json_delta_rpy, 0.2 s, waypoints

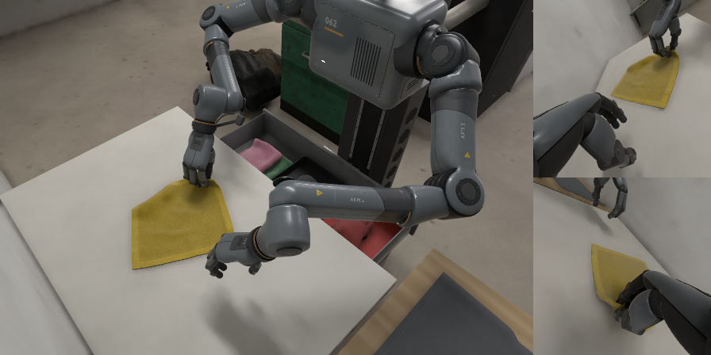R 506 -147 158, -1 1 -100, 90 43 0, 1, tips 19 43 120, 25 62 124, 6 60 124, -13 56 121. L 633 145 213, 1 -1 -100, -50 86 -1, 46, tips 17 -15 123, 26 -78 124, 6 -78 124, -15 -78 121. Base. Camera 872 490 953, -46 -49 -74, -73 69 0

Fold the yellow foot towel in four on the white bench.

{"right": {"position": {"x": -0.1, "y": 0.0, "z": 0.1}, "grip": 0.00, "thumb": {"thumb_x": 0.3, "thumb_y": 15.5, "thumb_z": -7.1}, "index": {"index_x": -1.0, "index_y": -14.3, "index_z": -5.1}, "middle": {"middle_x": 0.0, "middle_y": -6.1, "middle_z": -2.8}, "ring": {"ring_x": -0.2, "ring_y": 0.5, "ring_z": 0.0}}, "left": {"position": {"x": -13.1, "y": -32.2, "z": -7.9}, "rotation": {"roll": -0.2, "pitch": 0.0, "yaw": -2.7}, "thumb": {"thumb_x": 0.2, "thumb_y": -0.4, "thumb_z": 0.0}, "index": {"index_x": -0.1, "index_y": -0.2, "index_z": 0.0}, "middle": {"middle_x": 0.0, "middle_y": -0.1, "middle_z": 0.0}, "ring": {"ring_x": 0.1, "ring_y": 0.2, "ring_z": 0.0}}}
